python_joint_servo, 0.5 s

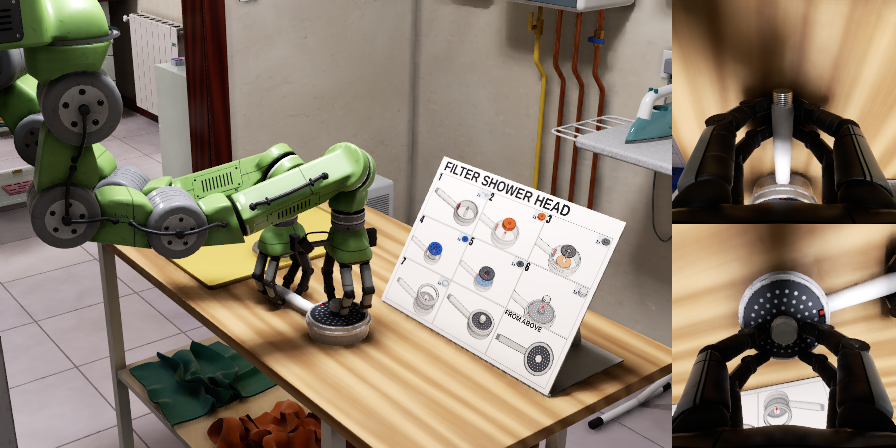R joints 14 -14 75 45 129 136 38, 496 -302 58, -1 0 -100, 23 97 0, 34, tips 18 -25 147, 18 25 146, -18 25 146, -18 -25 146. L joints -40 28 8 72 127 139 -9, 469 -133 16, 0 0 -100, 100 5 0, 17, tips 19 15 146, 18 -19 146, -18 -18 146, -18 16 146. Torso joints 705. Base. Camera -371 -1481 806, 54 75 -38, 81 -58 0
right.servo_j([0.247, -0.241, 1.314, 0.786, 2.256, 2.369, 0.668])
right.gripper.move(0.034)
right.move_thumb(0.018, -0.025, 0.147)
right.move_index(0.018, 0.025, 0.146)
right.move_middle(-0.018, 0.025, 0.146)
right.move_ring(-0.018, -0.025, 0.146)
left.servo_j([-0.706, 0.488, 0.138, 1.264, 2.217, 2.419, -0.164])
left.gripper.move(0.017)
left.move_thumb(0.019, 0.015, 0.146)
left.move_index(0.018, -0.019, 0.146)
left.move_middle(-0.018, -0.018, 0.146)
left.move_ring(-0.018, 0.016, 0.146)
torso.move(0.705)
base.move(0.000, 0.000, 0.000)

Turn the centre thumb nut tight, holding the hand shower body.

right.servo_j([0.202, -0.343, 1.491, 0.659, 2.318, 2.270, -0.378])
right.move_thumb(0.018, -0.025, 0.146)
right.move_index(0.018, 0.026, 0.146)
left.servo_j([-0.705, 0.492, 0.130, 1.275, 2.211, 2.428, -0.169])
left.gripper.move(0.003)
left.move_thumb(0.018, -0.013, 0.132)
left.move_index(0.018, 0.021, 0.123)
left.move_middle(-0.018, 0.020, 0.124)
left.move_ring(-0.018, -0.019, 0.126)
torso.move(0.703)
